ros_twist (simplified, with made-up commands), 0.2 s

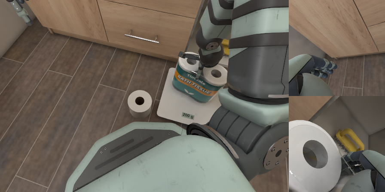R 329 -423 211, -10 3 -99, 47 -88 -7, 81, tips 12 -12 102, 17 92 102, 3 92 104, -10 91 102. L 524 52 523, -8 -16 -98, -100 3 7, 81, tips 13 10 103, 18 -89 104, 3 -89 105, -11 -90 102. Camera 106 -29 764, 37 -20 -91, -47 -88 0

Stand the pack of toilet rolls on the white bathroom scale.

right_twist: {linear: {x: 0.001, y: 0.000, z: 0.005}, angular: {x: 0.00, y: 0.00, z: 0.00}}
right_gripper: {position: 0.081}
right_thumb: {thumb_x: 0.010, thumb_y: -0.046, thumb_z: -0.010}
right_index: {index_x: 0.000, index_y: 0.030, index_z: -0.010}
right_middle: {middle_x: 0.000, middle_y: 0.040, middle_z: -0.005}
right_ring: {ring_x: 0.000, ring_y: 0.040, ring_z: -0.014}
left_twist: {linear: {x: 0.000, y: 0.000, z: 0.000}, angular: {x: 0.00, y: 0.00, z: 0.00}}
left_gripper: {position: 0.081}
left_thumb: {thumb_x: 0.000, thumb_y: 0.000, thumb_z: 0.000}
left_index: {index_x: 0.000, index_y: 0.000, index_z: 0.000}
left_middle: {middle_x: 0.000, middle_y: 0.000, middle_z: 0.000}
left_ring: {ring_x: 0.000, ring_y: 0.000, ring_z: 0.000}
